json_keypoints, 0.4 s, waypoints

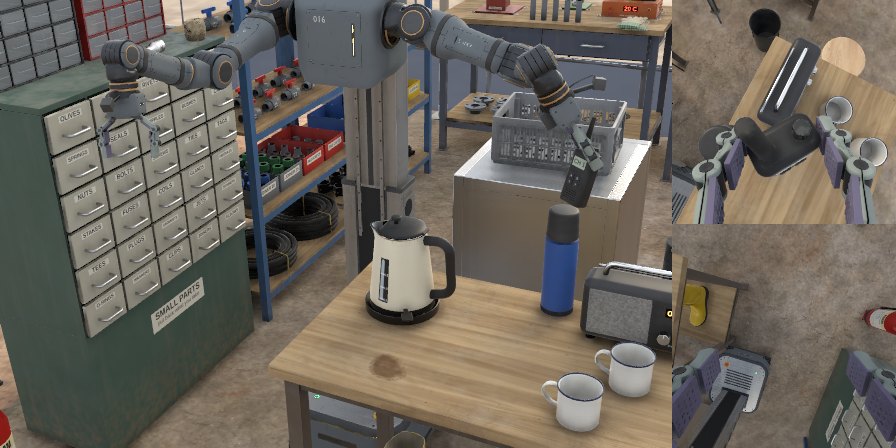R 706 -222 1273, 18 10 -98, 27 -96 -5, 106. L 383 730 1292, -17 49 -85, 89 45 9, 57. Camera 2048 1053 1941, -79 -44 -43, -47 88 -4
{"right": {"points": [684.1, -234.9, 1390.5, 688.8, -161.8, 1276.4, 722.5, -283.0, 1269.7]}, "left": {"points": [403.3, 670.4, 1394.7, 417.3, 747.1, 1295.6, 348.7, 712.2, 1289.0]}}

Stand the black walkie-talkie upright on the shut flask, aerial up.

{"right": {"points": [684.0, -235.3, 1390.4, 688.8, -162.0, 1276.5, 722.5, -283.2, 1269.6]}, "left": {"points": [365.7, 658.5, 1370.3, 336.7, 737.4, 1278.1, 289.7, 687.9, 1275.8]}}
